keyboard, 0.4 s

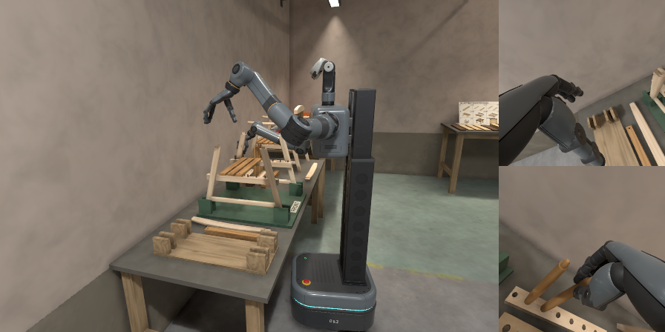R -67 487 2088, -4 100 1, -94 -4 35, 6, tips 15 35 122, 24 56 125, 6 60 124, -13 52 121. L -129 154 1295, 0 100 0, 99 0 -16, 96, tips 17 13 122, 29 -106 123, 6 -107 125, -18 -107 121. Base. Camera 703, -1 27 96, 100 4 0

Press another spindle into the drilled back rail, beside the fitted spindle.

R> f1 z6 thumb -1 -9 2 index 0 6 1 middle 0 6 0 ring 0 3 0
